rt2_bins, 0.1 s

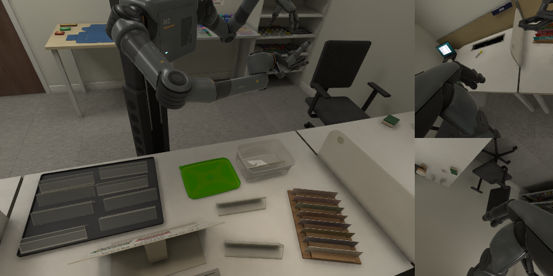R 580 223 496, 52 67 53, -1 63 -78, 96, tips 17 -13 122, 29 106 123, 6 107 125, -13 40 67. L 392 453 500, 0 0 -100, -100 0 0, 96, tips 17 13 122, 29 -106 123, 6 -107 125, -18 -107 121. Base. Camera 738 -714 814, -38 63 -68, 82 57 7

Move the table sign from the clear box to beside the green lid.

0 138 124 94 155 184 109 0 128 128 128 128 128 128 128 128 128 128 128 128 128 128 128 128 128 128 0 128 128 128 128 128 128 128 128 128 128 128 128 128 128 128
